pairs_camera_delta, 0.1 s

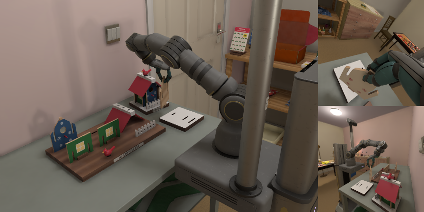R 22 -117 1321, 9 79 61, 97 8 -24, 1, tips 13 33 105, 18 47 104, 4 46 103. Base. Camera 688, -3 -89 -45

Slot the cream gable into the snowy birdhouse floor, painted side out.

position x=+26 y=+7 z=+18 rotation rx=+0.7 ry=+11.0 rz=+5.9 grip=-1 thumb thumb_x=+0 thumb_y=+16 thumb_z=-6 index index_x=-1 index_y=-8 index_z=-3 middle middle_x=+0 middle_y=-6 middle_z=-4 | base forward=+0 left=+0 turn_left=+0.0
